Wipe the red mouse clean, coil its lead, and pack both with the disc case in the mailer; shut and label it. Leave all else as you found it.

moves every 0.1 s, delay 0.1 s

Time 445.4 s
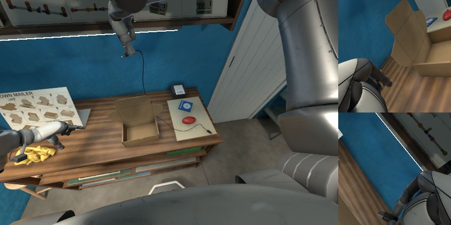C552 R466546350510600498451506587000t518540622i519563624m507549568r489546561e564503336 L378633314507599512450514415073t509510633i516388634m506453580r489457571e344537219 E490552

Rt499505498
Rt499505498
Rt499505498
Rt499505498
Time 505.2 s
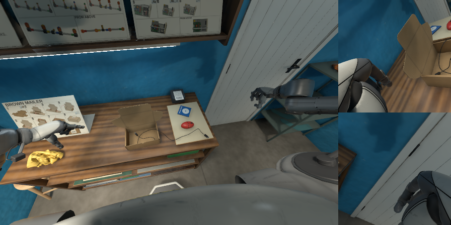C552 R629630367500600501500499600014t516529622i517573624m507547580r489544571e646529271 L377632314507599512450514415073t509510633i516388634m506453580r489457571e344536219 E490552

hold
hold
hold
hold
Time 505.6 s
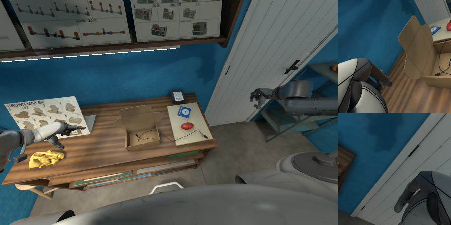C552 R629631367500600500501500600014t516529622i517573624m507547580r489544571e646529271 L377633314507599512450514415073t509510633i516388634m506453580r489457571e343537219 E490552

R500499499
hold
R493501497498490497500t500497500i500503499
R483504494495475493500
R476506492494464490500i500502500
R472507490495459488500
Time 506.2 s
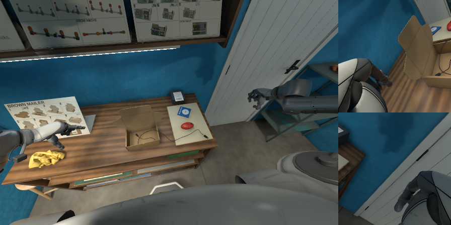C552 R627632366505600498484503599017t516527622i517575623m507547580r489544571e646529273 L377633314507599512450514415073t509510633i516388634m506453580r489457571e343537219 E490552

R472508489497456488500
R472509488499455489500
R473511487500455491500
R474512488500455494500 L500499498
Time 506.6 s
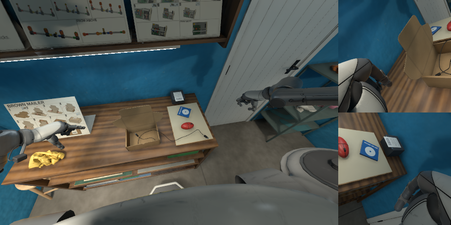C552 R616635362523597502430515570018t516526622i517576624m507547580r489544571e645530277 L377633314507599512450514415073t509510633i516388634m506453580r489457571e344537219 E490552

R476513489499455496500
R476513490498454499500
R477515490496454501500
R478516491493455502500
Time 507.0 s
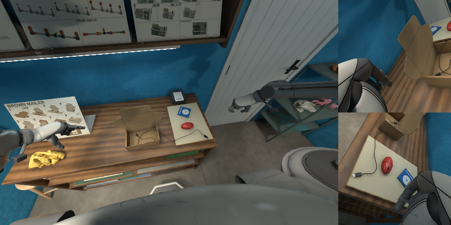C552 R605641359522596518403520512018t516526622i517576624m507547580r489544571e643533285 L377633314507599512450514415073t509510633i516388634m506453580r489457571e344537219 E490552

R480518493490455501500e483525539
R481518494488455500500e477527545
R481519495486456498500e471530549
R482519495485457495500e465529549
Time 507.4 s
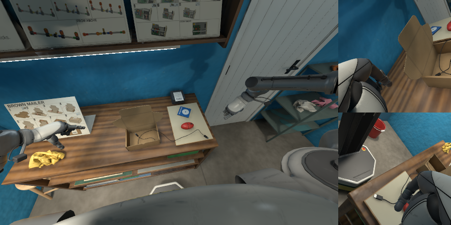C552 R595649355507598517417515447018t516526622i517576624m507547580r489544571e636543300 L377633314507599512450514415073t509510633i516388634m506453580r489457571e343537219 E490552

R482519495485456492500
R483520495486456490500
R485517495490462489500
R489513496494470490500
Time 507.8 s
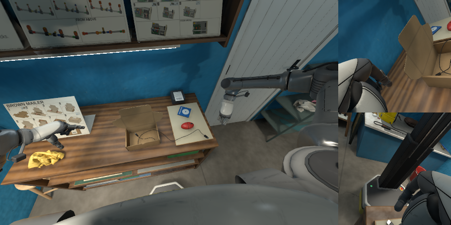C552 R587657353509600500467503406018t516526622i517576624m507547580r489544571e622554318 L377632314507599512450514415073t509510633i516388634m506453580r489457571e344536218 E490552

R493510496496475491500e473511520
R494510496497477492500
R493510496498478493500
R493509496499478493500
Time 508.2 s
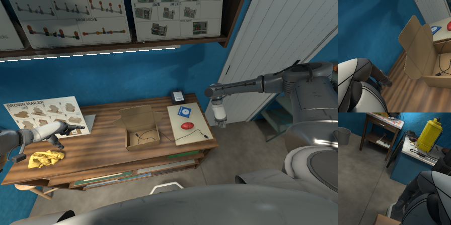C552 R584662351521598499507497400018t516526622i517576624m507547580r489544571e611559327 L377633314507599512450514415073t509510633i516388634m506453580r489457571e344537218 E490552

R493509496499477493500
R493509495499477494500
R494509495500477495500
R494508495501477496500e485506507
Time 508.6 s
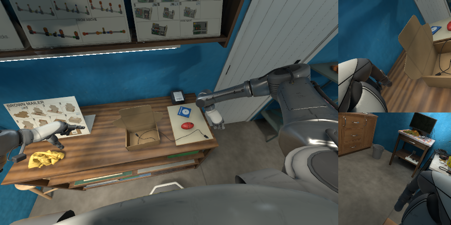C552 R581666350529595505539493408018t516526622i517576624m507547580r489544571e604564331 L377633314507599512450514415073t509510633i516388634m506453580r489457571e344537218 E490552

R494508494501477496500
R495507494502476496500
R495507494502476497500
R495507494501477499500
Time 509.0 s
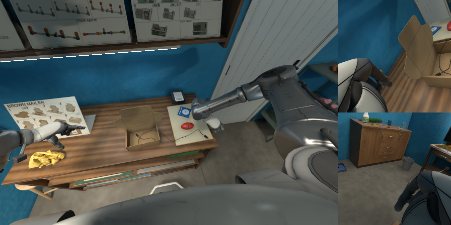C552 R578670349531593517568490427018t516526622i517576624m507547580r489544571e599567333 L377633314507599512450514415073t509510633i516388634m506453580r489457571e344537218 E490552

R496507494501477500500
R496506495501476500500
R496507494501470501500
R495509493500462503500
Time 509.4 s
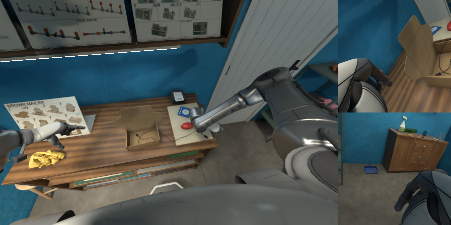C552 R575673347524593528589490455018t516526622i517576624m507547580r489544571e598569333 L377633314507599512450514415073t509510633i516388634m506453580r489457571e344537218 E490552

R493510492498458504500
R493509492496457504500
R494508493495458504500
R494507495494460504500
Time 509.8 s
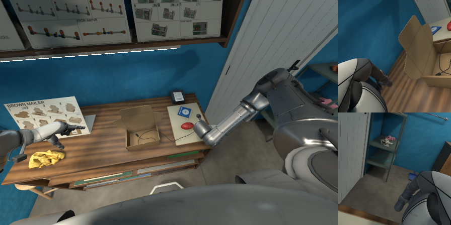C552 R571677345502595533599494513019t516526622i517576624m507547580r489544571e601568332 L377633314507599512450514415073t509510633i516388634m506453580r489457571e344537219 E490552

R496504496495470503500
R499501498497486502500
R501500499
hold
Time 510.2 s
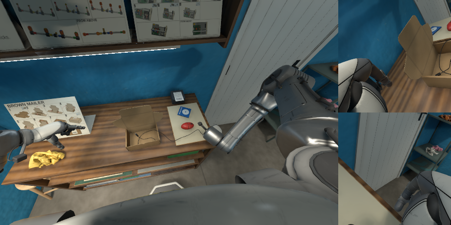C552 R568679343486596523585500552019t516526622i517576624m507547580r489544571e604565331 L377633314507599512450514415073t509510633i516388634m506453580r489457571e344537219 E490552

hold
hold
hold
R502500500
hold
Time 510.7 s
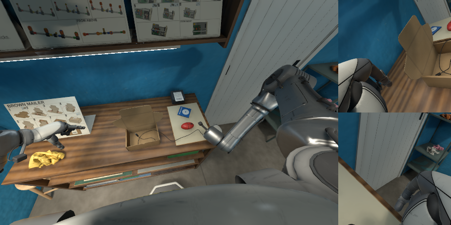C552 R568679343486596523585500552019t516526622i517576624m507547580r489544571e604564330 L377633314507599512450514415073t509510633i516388634m506453580r489457571e344537219 E490552

R502499500
hold
hold
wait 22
R501515498
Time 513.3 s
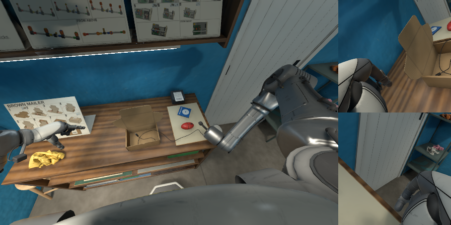C552 R568679344486596523585500552019t516526622i517576624m507547580r489544571e605564330 L377633314507599512450514415073t509510633i516388634m506453580r489457571e344537218 E490552

R502529497
R503532497
R502527498
R501522498
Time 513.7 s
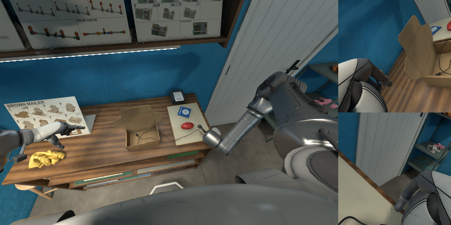C552 R569689343486596523585500552019t516526622i517576624m507547580r489544571e602572330 L377633314507599512450514415073t509510633i516388634m506453580r489457571e344537219 E490552

R501517498
R501510499
hold
hold
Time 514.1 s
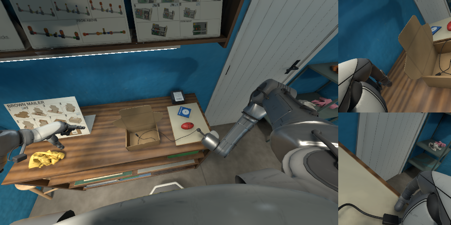C552 R569696343486596523585500552018t516526622i517575623m507547580r489544571e600578329 L377633314507599512450514415073t509510633i516388634m506453580r489457571e344537218 E490552

R500500499
hold
Rt500502500i500497500
Rt501505500i501495500
hold
Rt501504500i501495500
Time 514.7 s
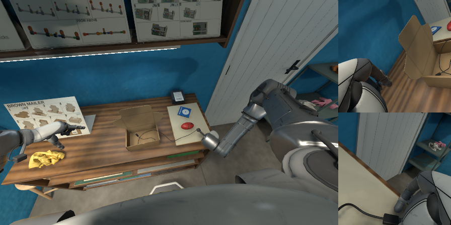C552 R569696343486596523585500552014t516529622i518572623m507547580r489544571e600578329 L377633314507599512450514415073t509510633i516388634m506453580r489457571e344537219 E490552

Rt501504500i500496500
Rt501504500i500496500
Rt501504500i500496500
Rt500504500i500496500
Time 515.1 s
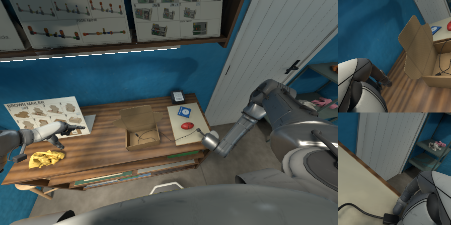C552 R569697343486596523585500552007t517534622i518567623m507547580r489544571e600578329 L377633314507599512450514415073t509510633i516388634m506453580r489457571e344537219 E490552

Rt500504500i500496500
Rt500501500i500499500
Rt500504499i501495498m500500499r500500499
Rt501508497i502491496m500500497r500500497
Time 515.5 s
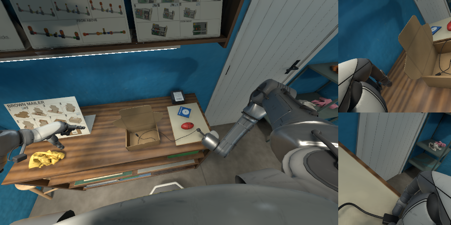C552 R569696343486596523585500552004t517536622i518566624m507547580r489544571e600578329 L377633314507599512450514415073t509510633i516388634m506453580r489457571e344537219 E490552

Rt501511496i502489495m500500496
Rt501510496r500500497
Rt501511496i502490495m500500497r500500497
Rt501511497m500500497r500500497
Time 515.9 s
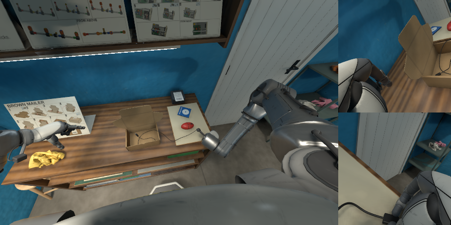C552 R569697343486596523585500552002t517537621i519564623m507547576r489544567e600578329 L377633314507599512450514415073t509510633i516388634m506453580r489457571e344537219 E490552

Rt501511497m500500497r500500497
Rt501511497m500500497r500501497
Rt501511496m500500497r500501497
Rt501511496m500500497r500501497
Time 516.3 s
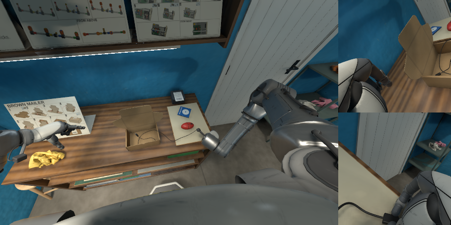C552 R569696343486596523585500552001t518537622i520564623m507547572r489544563e600578329 L377633314507599512450514415073t509510633i516388634m506453580r489457571e344537219 E490552

Rt501511496m500501497r500501498
Rt501510496
Rt501510497r500502499
hold
hold
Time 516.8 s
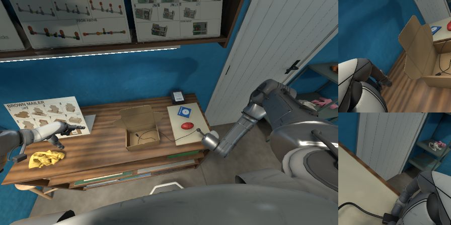C552 R569696343486596523585500552002t518537622i520564623m507548568r489546561e600578329 L377633314507599512450514415073t509510633i516388634m506453580r489457571e344537219 E490552

hold
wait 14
R499484499500501500500
R497467499500503500500
R494459499501505500500t502511496i501490496m500501499
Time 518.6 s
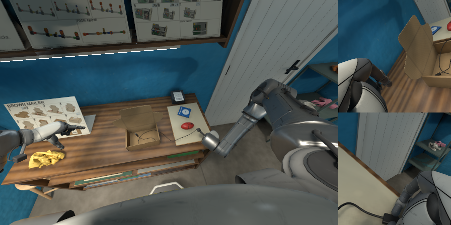C552 R569694342486596523586500552002t517537622i520564623m507548568r489547560e600576330 L377633314507599512450514415073t509510633i516388634m506453580r489457571e344537218 E490552

R490459497501506500500
R486459497500507500500
R482459497500507500500
R480459496501507500500
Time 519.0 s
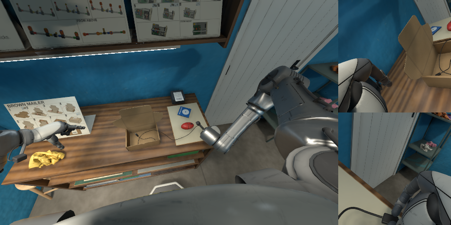C552 R564677342487596525590500544002t518538622i519564624m507549568r489547560e602565332 L377633314507599512450514415073t509510633i516388634m506453580r489457571e344537219 E490552

R479460496501508500500
R478460496501508500500
R478460496501508500500
R477461496500508501500
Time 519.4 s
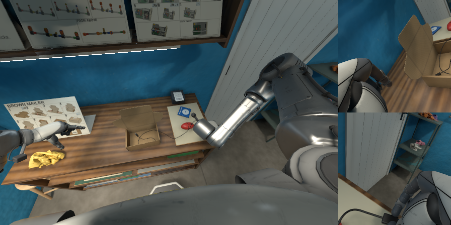C552 R555659341490596527594500534002t518538622i519564624m507549567r489547560e598556335 L377633314507599512450514415073t509510633i516388634m506453580r489457571e344537218 E490552

R476462496500509501500
R475462495499509501500
R474465495499508502500e474473509
R477476495498505502500e447441513
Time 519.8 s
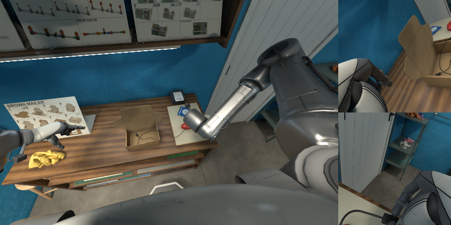C552 R545643339492595529597502522002t518538622i519564624m507549567r489547560e591547339 L377633314507599512450514415073t509510633i516388634m506453580r489457571e344537218 E490552

R488484497499504501500e422418508
R495485500499504500500e425423497
R495486499499504500500e443444491
R495487498499503500500e456460489
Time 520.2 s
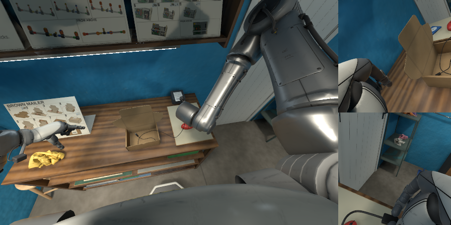C552 R538635339491595529599504516002t518538622i519564624m507549567r489547560e565520342 L377633314507599512450514415073t509510633i516388634m506453580r489457571e344537218 E490552

R496489498499503500500e468470490
R492485498498504501500e478473489
R482476497498506502500e494477490
R475468496498508503500t503509497i501492496e501477489
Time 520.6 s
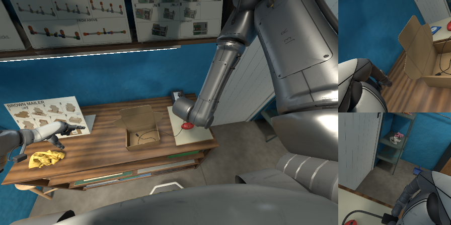C552 R535629338491596528599506511002t518538622i519564624m507549567r489547560e551506338 L378633314507599512450514415073t509510633i516388634m506453580r489457571e344537219 E490552

R472465496498509503500t503510497i501491496
R472464496498509504500t503511496i501490495
R470465496498509504500
R470467496498509504500t503511495
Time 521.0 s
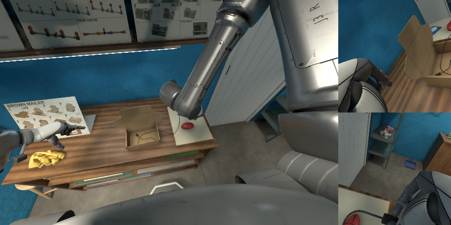C552 R523615337490596527599511499002t518538622i519564623m507549567r489547560e551495331 L377633314507599512450514415073t509510633i516388634m506453580r489457571e344537218 E490552

R468470497497510504500
R466472498496510505500
R465473499496510505500
R465475499497511505500e489494494
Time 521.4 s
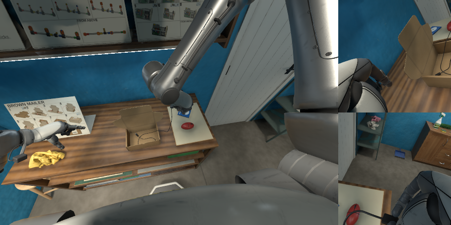C552 R509602336488596525597517484002t518538622i519564623m507549567r489547560e548487326 L378633314507599512450514415073t509510633i516388634m506453580r489457571e344537219 E490552

R464476499497511506500e487495494
R463476499497511506500e487497496
R463476499497511506500e487499498
R464478498497511507500e486501498
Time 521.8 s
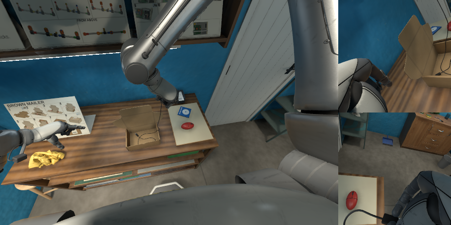C552 R493592336484596523592523468002t518538622i519564623m507549567r489547560e543484323 L378633314507599512450514415073t509510633i516388634m506453580r489457571e345537219 E490552

R464480498497511507500e485502498
R463483497497513507500e482504499
R461487495497516507500e479507500
R461493494497517507500e478509501
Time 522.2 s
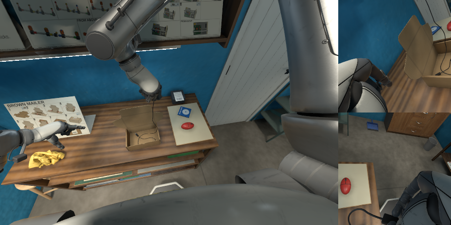C552 R476583335479595522582529451002t518538622i519564623m507549567r489547560e537484322 L378633314507599512450514415073t509510633i516388634m506453580r489457571e345537219 E490552

R461498493497519507500e478510501
R463503492497521508500e479511502
R466508491498523508500e484516506
R471514491498526508500e491521511
